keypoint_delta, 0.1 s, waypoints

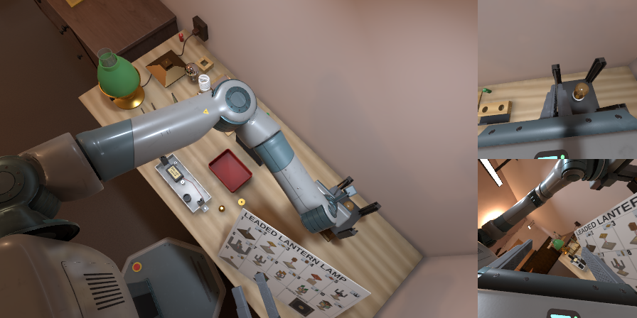R 54 834 -37, -34 -5 94, 47 86 21, 128. L 339 922 234, 48 77 43, 67 0 -74, 4. Base. Camera 1927, 3 94 35, 100 -3 0

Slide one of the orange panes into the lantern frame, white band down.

R500500500500499501500499501 L500502501508500489490500510 B500500500
